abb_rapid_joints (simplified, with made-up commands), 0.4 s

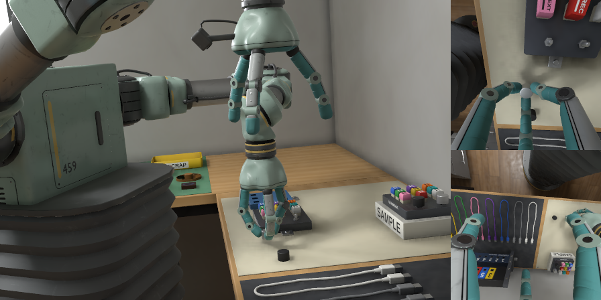R joints 116 14 -86 89 -108 124 124, 453 -18 286, 0 0 -100, 0 100 0, 142, tips 0 -82 147, 71 41 147, -71 41 147. L joints 89 48 -96 133 -128 103 111, 363 197 32, 0 0 -100, 52 85 0, 17, tips 0 17 147, 14 -8 146, -14 -8 146. Torso joints 279. Base. Camera 662 -716 374, -37 91 -18, 93 36 -9
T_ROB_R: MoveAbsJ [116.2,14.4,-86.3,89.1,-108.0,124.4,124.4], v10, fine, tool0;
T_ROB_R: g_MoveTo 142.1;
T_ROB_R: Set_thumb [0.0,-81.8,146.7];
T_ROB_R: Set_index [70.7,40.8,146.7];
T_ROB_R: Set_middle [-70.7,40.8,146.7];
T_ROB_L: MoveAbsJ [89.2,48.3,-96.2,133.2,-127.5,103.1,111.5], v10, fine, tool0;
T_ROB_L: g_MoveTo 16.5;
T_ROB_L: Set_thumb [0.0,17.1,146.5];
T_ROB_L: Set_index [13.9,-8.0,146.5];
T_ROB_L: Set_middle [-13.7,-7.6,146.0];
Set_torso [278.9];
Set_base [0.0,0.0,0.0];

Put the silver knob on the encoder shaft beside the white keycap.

T_ROB_L: MoveAbsJ [94.4,60.6,-97.4,126.6,-123.1,103.7,91.9], v200, fine, tool0;
T_ROB_L: g_MoveTo 1.6;
T_ROB_L: Set_thumb [0.0,6.6,141.8];
T_ROB_L: Set_index [0.2,0.0,138.9];
T_ROB_L: Set_middle [-0.9,-0.5,138.7];
Set_base [-0.1,0.1,0.0];
